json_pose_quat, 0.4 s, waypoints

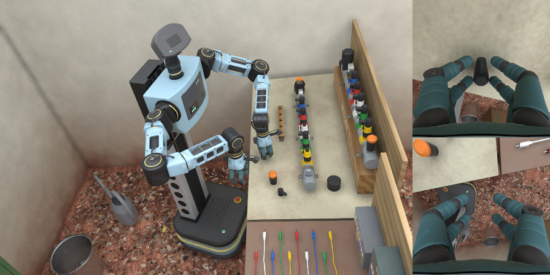R 406 -253 216, 0 0 -100, 12 -99 0, 35, tips 18 -25 131, 19 26 131, -19 25 131, -19 -25 131. L 398 58 32, 0 0 -100, 59 -81 0, 26, tips 18 21 131, 19 -21 131, -19 -21 131, -19 21 131. Base. Camera 902 -1130 1380, -42 61 -67, 89 40 -20
{"right": {"position": [0.406, -0.253, 0.216], "rotation": [0.001, -0.998, -0.059, 0.001], "gripper": 0.035, "thumb": [0.018, -0.025, 0.131], "index": [0.019, 0.026, 0.131], "middle": [-0.019, 0.025, 0.131], "ring": [-0.019, -0.025, 0.131]}, "left": {"position": [0.398, 0.058, 0.032], "rotation": [0.001, -0.950, -0.312, -0.001], "gripper": 0.026, "thumb": [0.018, 0.021, 0.131], "index": [0.019, -0.021, 0.131], "middle": [-0.019, -0.021, 0.131], "ring": [-0.019, 0.021, 0.131]}, "base": [0.000, 0.000, 0.000]}

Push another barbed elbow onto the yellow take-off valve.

{"right": {"rotation": [0.000, -0.998, -0.059, 0.001], "thumb": [0.018, -0.026, 0.131]}, "left": {"position": [0.399, 0.058, 0.031], "gripper": 0.012, "thumb": [0.018, 0.015, 0.131], "index": [0.019, -0.013, 0.131], "middle": [-0.019, -0.016, 0.131], "ring": [-0.019, 0.017, 0.131]}}
